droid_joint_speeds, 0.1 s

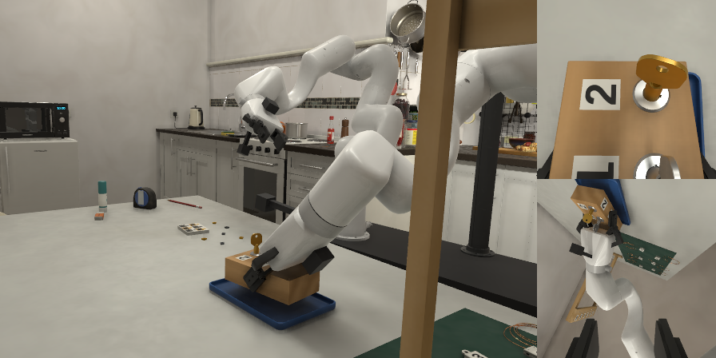R joints -1 -29 -25 145 57 73 40, 426 -297 258, 35 83 -43, -90 18 -40, 42. L joints 30 42 -9 86 60 47 -101, 657 -28 48, 7 -64 -76, -99 -11 0, 80. Camera 1143 513 325, -65 -74 -15, -75 66 3

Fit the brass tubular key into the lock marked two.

[0.00, 0.00, 0.00, 0.00, 0.00, 0.00, 0.00, 0.53, -0.03, 0.11, 0.05, -0.02, 0.06, -0.07, -0.10, 0.22]
